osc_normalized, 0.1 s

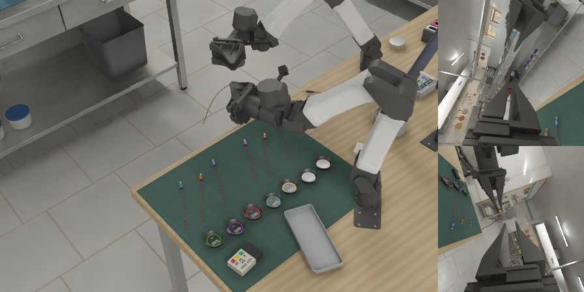R 459 62 241, 15 98 12, 9 -14 99, 18. L 446 133 225, 85 -50 -13, -21 -12 -97, 7. Camera 174 1336 1187, 19 -69 -69, -98 -20 -7

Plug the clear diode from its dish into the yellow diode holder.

[-0.008, -0.010, -0.004, 0.000, 0.000, 0.000, 0.52, -0.041, 0.057, -0.024, 0.032, 0.081, 0.058, 0.90]
